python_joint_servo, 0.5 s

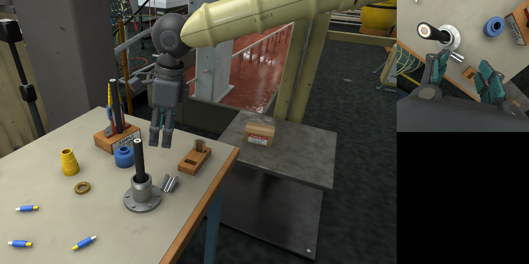R joints 113 50 54 97 105 63 -6, 799 -312 161, 8 10 -99, 72 -70 -1, 65. Torso joints 675. Camera 346 19 513, 60 -60 -53, -69 -72 4
arm.servo_j([1.973, 0.868, 0.935, 1.687, 1.829, 1.104, -0.110])
arm.gripper.move(0.065)
torso.move(0.675)

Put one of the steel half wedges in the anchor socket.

arm.servo_j([1.981, 0.772, 0.871, 1.611, 1.900, 1.232, 0.436])
